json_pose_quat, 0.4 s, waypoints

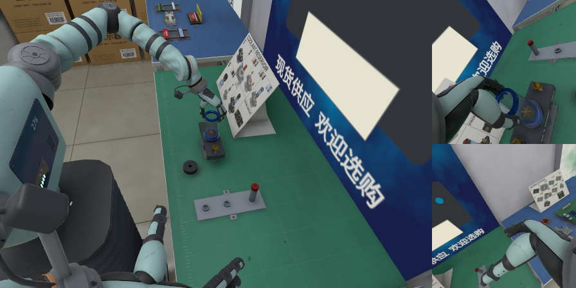R 363 -304 528, 44 75 -48, 70 -63 -33, 81, tips 13 -10 103, 18 89 104, 3 90 105. L 508 281 169, 0 1 -100, -89 46 1, 47, tips 13 -9 105, 20 -70 105, 5 -69 105. Base. Camera 352 -412 801, 17 65 -74, 98 -22 3
{"right": {"position": [0.363, -0.304, 0.528], "rotation": [0.333, -0.816, -0.275, -0.385], "gripper": 0.081, "thumb": [0.013, -0.010, 0.103], "index": [0.018, 0.089, 0.104], "middle": [0.003, 0.090, 0.105]}, "left": {"position": [0.508, 0.281, 0.169], "rotation": [0.000, 0.518, -0.855, -0.004], "gripper": 0.047, "thumb": [0.013, -0.009, 0.105], "index": [0.020, -0.070, 0.105], "middle": [0.005, -0.069, 0.105]}, "base": [0.000, 0.000, 0.000]}

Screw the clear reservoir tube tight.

{"left": {"rotation": [0.001, 0.189, -0.982, -0.001], "gripper": 0.033, "thumb": [0.013, -0.025, 0.103], "index": [0.019, -0.061, 0.104], "middle": [0.005, -0.060, 0.104]}}
